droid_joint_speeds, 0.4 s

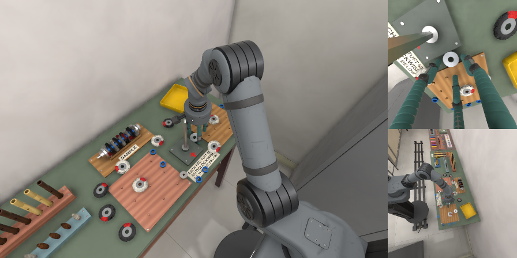R joints -6 32 39 107 -17 37 43, 553 -170 17, 2 -8 -100, 95 30 0, 61. Torso joints 761. Base. Camera 252 240 726, 37 -47 -80, -77 -64 2

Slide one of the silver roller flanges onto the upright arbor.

[-0.01, 0.00, 0.02, -0.01, -0.03, -0.01, 0.04, 0.52, 0.000, 0.000, 0.000, 0.000]
